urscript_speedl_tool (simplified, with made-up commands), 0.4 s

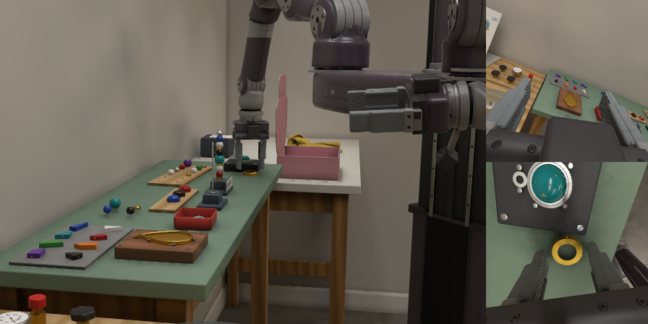R 24 315 1839, 0 100 0, 99 0 17, 54. L 166 84 963, -99 7 14, 12 -21 97, 94. Base. Camera 1245, 0 17 99, 100 -1 0

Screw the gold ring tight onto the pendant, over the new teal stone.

right: speedl(in_tool([0.000, -0.001, 0.036, 0.00, 0.00, 0.00]), a=5)
right: rq_move(109)
left: speedl(in_tool([0.000, 0.000, 0.000, 0.00, 0.00, 0.00]), a=5)
left: rq_move(0)
set_base([0.000, 0.000, 0.000])
